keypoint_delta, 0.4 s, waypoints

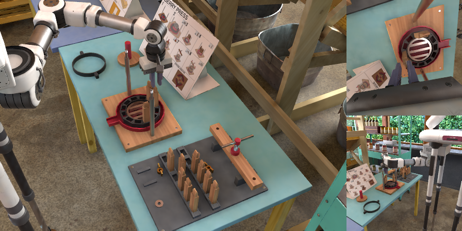R -37 974 1088, 1 100 -1, -91 0 -42, 16. Base. Camera 1135, 2 73 69, 100 -3 0

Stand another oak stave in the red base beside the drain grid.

R550460391504500502496500498 B500500500
